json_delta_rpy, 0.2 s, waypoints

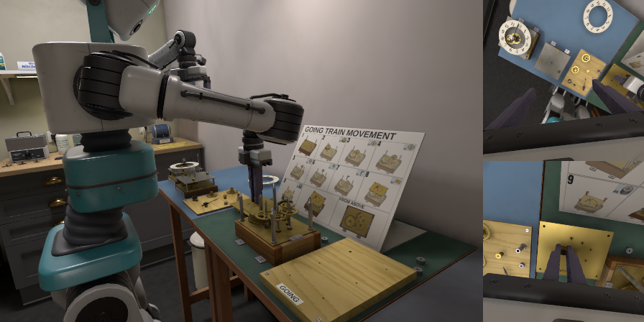R 447 -31 42, 0 0 -100, 0 -100 0, 13. L 353 239 317, 0 0 -100, 61 -79 0, 128. Base. Camera 1 -772 357, 46 86 -21, 87 -49 -7

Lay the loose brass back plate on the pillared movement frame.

{"right": {"position": {"x": 0.0, "y": 0.0, "z": 14.0}, "grip": 0.00}}
